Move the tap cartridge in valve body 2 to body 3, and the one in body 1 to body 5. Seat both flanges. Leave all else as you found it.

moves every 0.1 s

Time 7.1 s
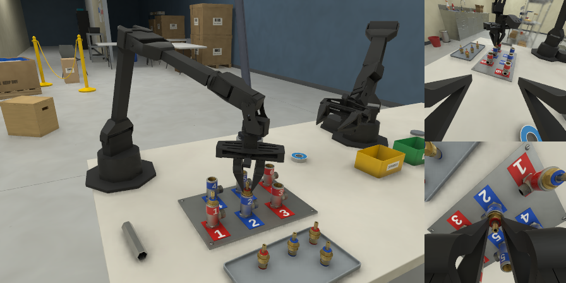C522 R521592398500600501400500504016 L582573455428538442439505579066

R502490497498430498500
R502490497498434498500
R503490497498454497500
R503490497498476497500
hold
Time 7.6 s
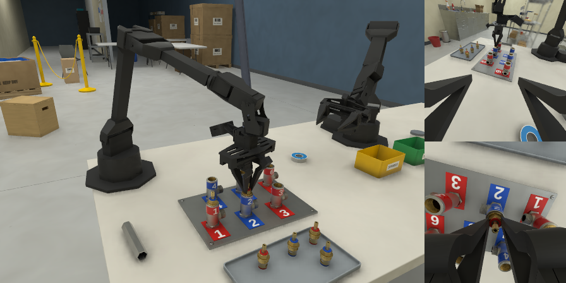C522 R521592398500600501427500431016 L582573455428538442439505579066

hold
R503490497498499497512
hold
hold
hold
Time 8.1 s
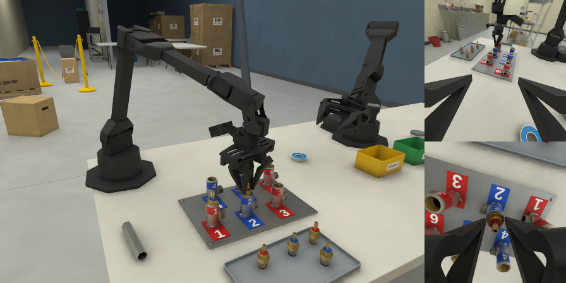C522 R521592398500600501430500429028 L582573455428538442439505579066

R503490498499504497500
R503490498499524497500
R503490498499548497500
R503490497499566498500
R503490497499571498500
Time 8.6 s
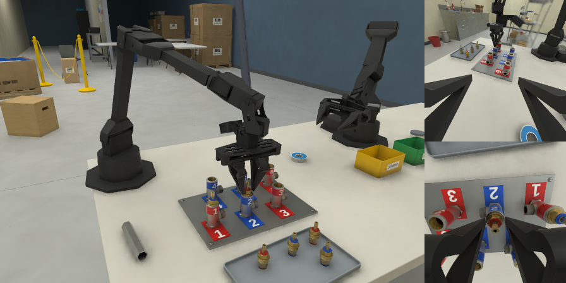C522 R521592398500600501406500466028 L582573455428538442439505579066

R503490497499572498500
R503490497500573498500
R503490498500573497500
R503490498500573497500
R503490498499573498500
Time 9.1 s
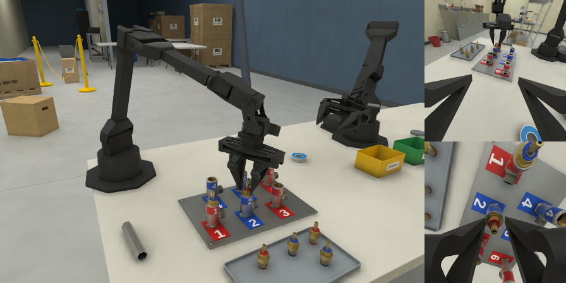C522 R521592398500600501426500567028 L582573455428538442439505579066

R503491497499574498500
R503491497499573498500
R503491498500573498500
R503491498500572497500
R503491498500573497500
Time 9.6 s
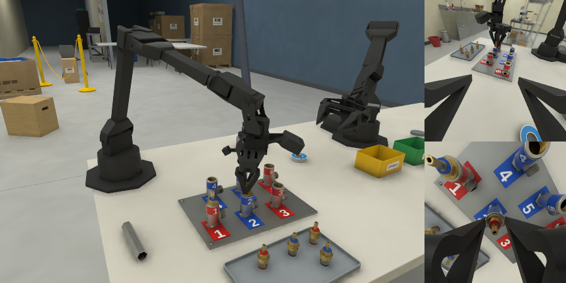C522 R521592398500600501525499597028 L582573455428538442439505579066

R503491497500573498500
R502491497499574498500
R502491497499573498500
R503491498499573498500
R503490498500573498500
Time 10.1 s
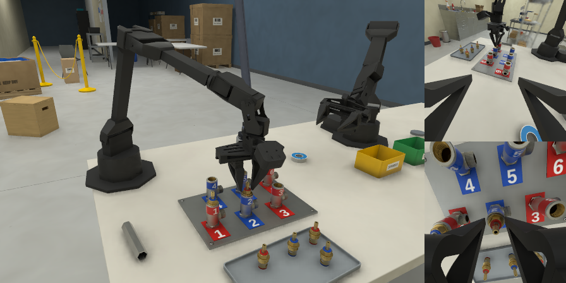C522 R521592398500600500598500522028 L582573455428538442439505579066

R503490499500573498500
R503491499500573498500
R503491498499573497500
R503491498499573497500
R503491498499569497500
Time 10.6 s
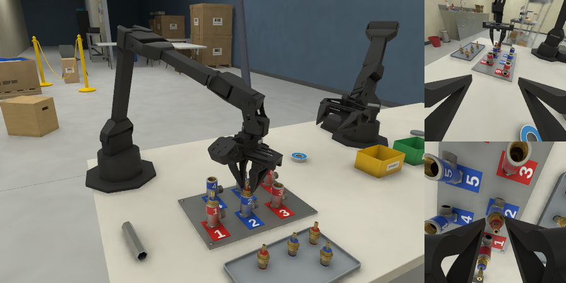C522 R521592398500600501564500423028 L582573455428538442439505579066

R502491498499548498500
R502491498499525498500
hold
hold
R502491498499500498472
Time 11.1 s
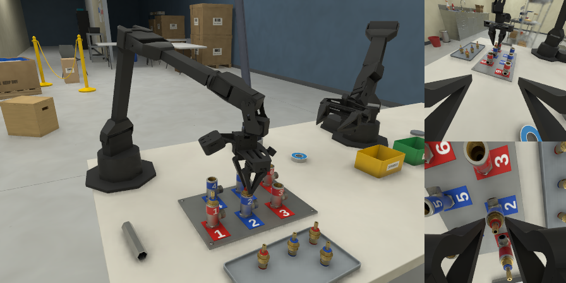C522 R521592398500600500527500404028 L582573455428538442439505579066

hold
hold
R502491499
R502491499499496498500
R502491499499476498500
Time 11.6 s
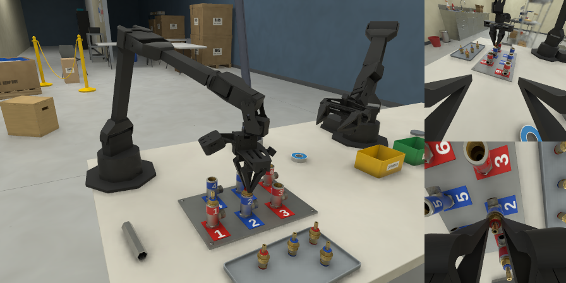C522 R521592398500600500528500404016 L582573455428538442439505579066

R502491499498453498500
R502491499498435498500
R502491499498429498500
R502491499498427498500
R502491499498427498500
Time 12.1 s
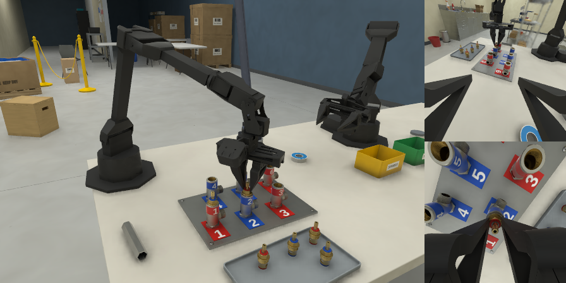C522 R521592398501600500591500459016 L582573455428538442439505579066

R502490499498427498500
R502490499498427498500
R502490499498427498500
R502491499498427498500
R502490499498427498500
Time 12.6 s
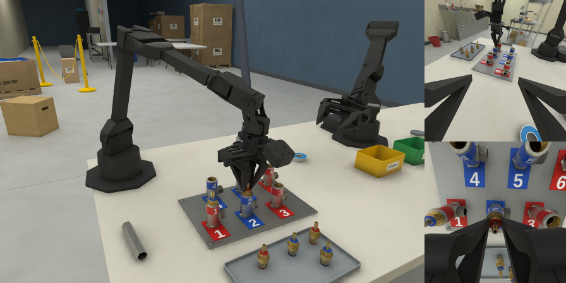C522 R521592398501600500579499562016 L582573455428538442439505579066

R501490499498427498500
R501490500498428498500
R501490500497428498500
R501490499497427498500
R501490499497427498500
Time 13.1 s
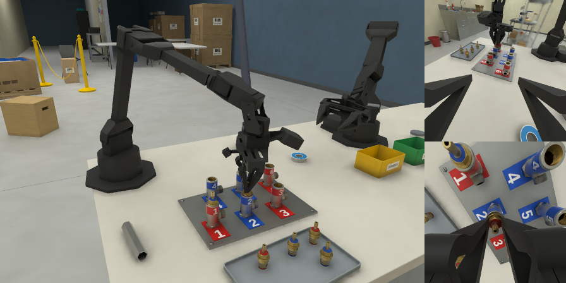C522 R521592398501600500482500598016 L582573455428538442439505579066

R501490499497426498500
R501490499497427498500
R501490499497427498500
R501490499497427498500
R502490499497427498500
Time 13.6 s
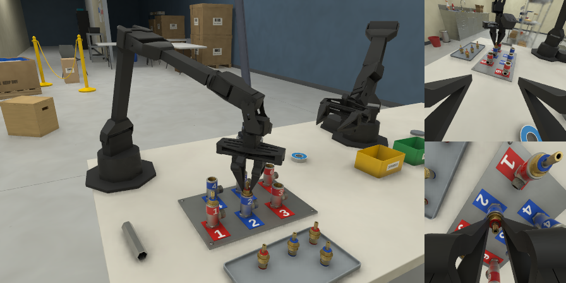C522 R521592398501600500404501529016 L582573455428538442439505579066

R502490498497427498500
R502490498497427498500
R502490499497430498500
R502490499498451497500
R502490499498474497500
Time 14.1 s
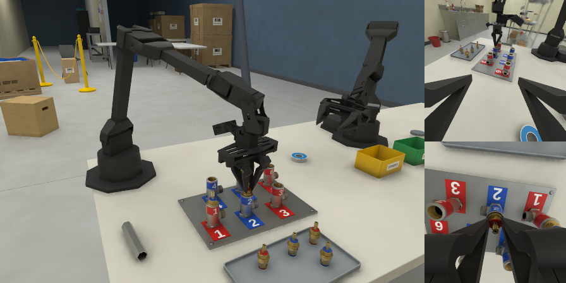C522 R521592398501600500425501434016 L582573455428538442439505579066

hold
hold
R502490499499500497512
hold
hold
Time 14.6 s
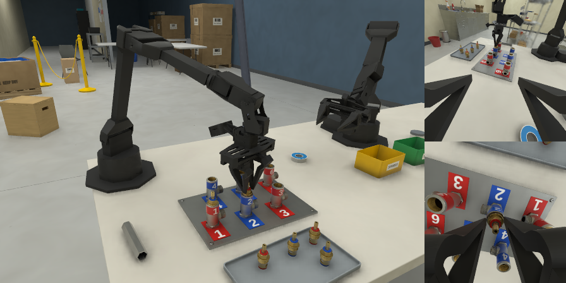C522 R521592398501600500430501429025 L582573455428538442439505579066

hold
R502490498498504498500
R502490498499524498500
R502490498499548497500
R502490498500565497500
